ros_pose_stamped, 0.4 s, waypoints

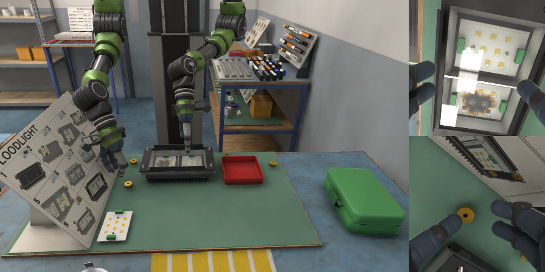R 515 -168 845, 0 0 -100, -71 -71 0, 27, tips 0 -23 145, 12 22 147, -12 22 146. L 412 49 885, 0 1 -100, 100 9 0, 79, tips 0 49 146, 12 -48 147, -12 -48 147. Base. Camera 1183 70 1347, -87 4 -50, 5 100 1
right_pose: {position: {x: 0.5145, y: -0.1679, z: 0.8446}, orientation: {x: 0.924, y: -0.381, z: 0.000, w: 0.002}}
right_gripper: {position: 0.0273}
right_thumb: {thumb_x: 0.0000, thumb_y: -0.0228, thumb_z: 0.1452}
right_index: {index_x: 0.0115, index_y: 0.0216, index_z: 0.1466}
right_middle: {middle_x: -0.0115, middle_y: 0.0216, middle_z: 0.1464}
left_pose: {position: {x: 0.4120, y: 0.0491, z: 0.8848}, orientation: {x: -0.673, y: -0.739, z: -0.002, w: 0.004}}
left_gripper: {position: 0.0791}
left_thumb: {thumb_x: 0.0000, thumb_y: 0.0486, thumb_z: 0.1457}
left_index: {index_x: 0.0115, index_y: -0.0475, index_z: 0.1470}
left_middle: {middle_x: -0.0115, middle_y: -0.0477, middle_z: 0.1468}
base: {forward: 0.0000, left: 0.0000, turn_left: 0.000}

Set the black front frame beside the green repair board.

right_pose: {position: {x: 0.5150, y: -0.1685, z: 0.8444}, orientation: {x: 0.924, y: -0.382, z: 0.000, w: 0.002}}
right_gripper: {position: 0.0275}
right_thumb: {thumb_x: 0.0000, thumb_y: -0.0221, thumb_z: 0.1452}
right_index: {index_x: 0.0115, index_y: 0.0208, index_z: 0.1464}
right_middle: {middle_x: -0.0115, middle_y: 0.0217, middle_z: 0.1463}
left_pose: {position: {x: 0.4322, y: 0.0196, z: 0.8841}, orientation: {x: -0.707, y: -0.707, z: 0.001, w: 0.001}}
left_gripper: {position: 0.0793}
left_thumb: {thumb_x: 0.0000, thumb_y: 0.0489, thumb_z: 0.1457}
left_index: {index_x: 0.0115, index_y: -0.0479, index_z: 0.1470}
left_middle: {middle_x: -0.0115, middle_y: -0.0477, middle_z: 0.1466}
base: {forward: 0.0001, left: 0.0000, turn_left: 0.000}
